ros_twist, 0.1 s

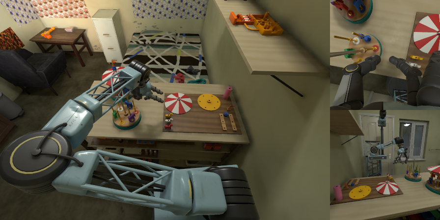R 638 295 231, 30 8 -95, -1 -100 -8, 22, tips 0 -24 176, 30 123 159, 0 22 178, -30 125 157. Camera 15 198 898, 61 -5 -79, -8 -100 0

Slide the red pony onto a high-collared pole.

twist: {linear: {x: -0.073, y: -0.106, z: -0.062}, angular: {x: 0.01, y: -0.06, z: -1.39}}
gripper: {position: 0.023}
thumb: {thumb_x: 0.000, thumb_y: 0.000, thumb_z: 0.000}
index: {index_x: 0.000, index_y: 0.000, index_z: 0.000}
middle: {middle_x: 0.000, middle_y: 0.000, middle_z: 0.000}
ring: {ring_x: 0.000, ring_y: 0.000, ring_z: 0.000}
